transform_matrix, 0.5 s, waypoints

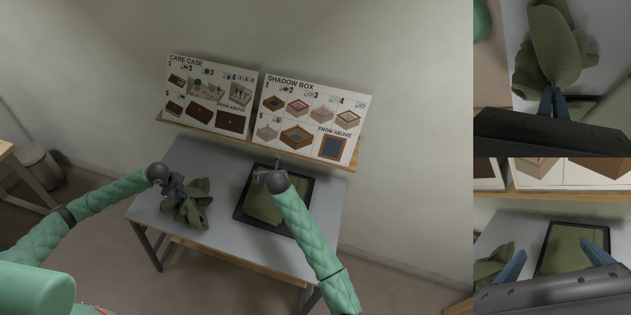R 852 -326 1091, 68 27 -68, 37 -93 0, 104. L 700 10 978, 22 -28 -93, 97 -2 24, 5. Base. Camera 86 -432 2101, 61 20 -77, 31 -95 1
right matrix: 0.632 0.374 0.679 0.852 0.255 -0.927 0.274 -0.326 0.732 0.000 -0.681 1.091; gripper: 0.104
left matrix: 0.083 0.971 0.225 0.700 0.959 -0.016 -0.283 0.010 -0.271 0.239 -0.932 0.978; gripper: 0.005
base: 0.000 0.000 0.000

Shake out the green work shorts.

right matrix: 0.535 0.512 0.672 0.840 0.322 -0.859 0.398 -0.307 0.781 0.003 -0.624 1.118; gripper: 0.101
left matrix: 0.039 0.977 0.210 0.694 0.909 0.052 -0.413 0.019 -0.415 0.207 -0.886 1.067; gripper: 0.004
